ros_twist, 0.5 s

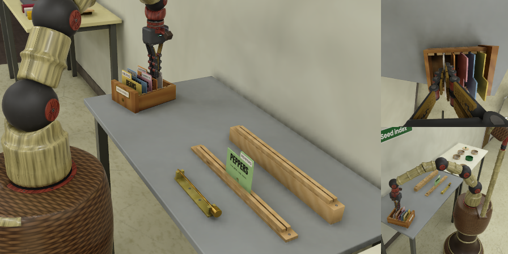R 760 94 118, 1 0 -100, -94 35 -1, 2. Base. Camera -656 -765 775, 79 39 -48, 46 -89 4

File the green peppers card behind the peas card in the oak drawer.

twist: {linear: {x: 0.001, y: 0.000, z: -0.001}, angular: {x: 0.00, y: 0.00, z: 0.00}}
gripper: {position: 0.017}
cmd_vel: {linear: {x: 0.000, y: 0.000}, angular: {z: 0.000}}
